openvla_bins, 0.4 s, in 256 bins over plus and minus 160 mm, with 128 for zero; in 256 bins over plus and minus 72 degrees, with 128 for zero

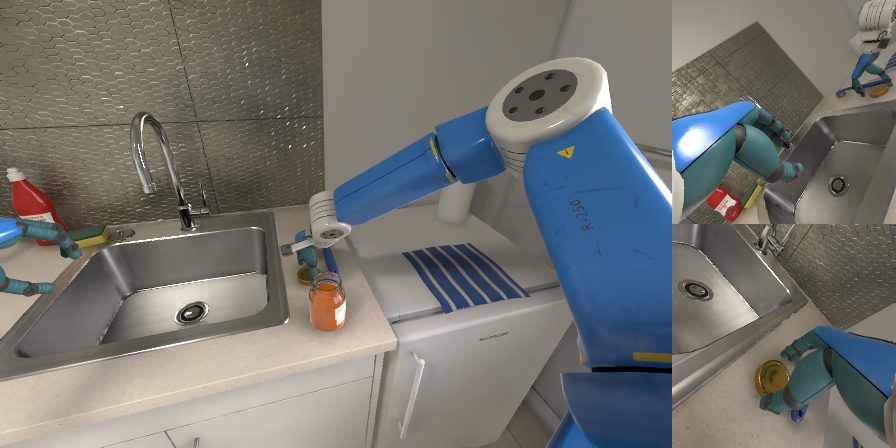R -67 111 665, 0 87 50, -40 -45 79, 72, tips 15 8 125, 21 93 128, 4 96 126. L -420 67 412, 13 51 85, -22 85 -48, 40, tips 15 -19 125, 21 -74 126, 4 -74 125. Base. Camera 513, 0 -87 -50

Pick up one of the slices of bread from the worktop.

131 81 99 128 128 128 198 127 116 128 128 140 125 128 125 128 128 128 128 128 128 128 107 128 128 128 128 128 128 128 128 128 128 128 128
